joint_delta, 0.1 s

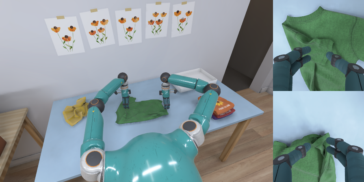R joints 109 85 -68 105 106 -97 -119, 478 -297 73, -15 1 -99, -96 25 15, 35, tips 0 -26 145, 12 25 147, -12 26 147. L joints 126 25 -74 47 -78 102 28, 586 -21 76, -19 0 -98, 90 -39 -18, 34, tips 0 26 146, 12 -25 146, -12 -25 147. Torso joints 323. Base. Camera -246 116 843, 77 -20 -60, -30 -95 -6

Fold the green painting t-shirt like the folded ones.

R505511507514487515549499t500499500i500500500m500500500 L506518499541482479490498t500500500i500500500m500500500 B500500500
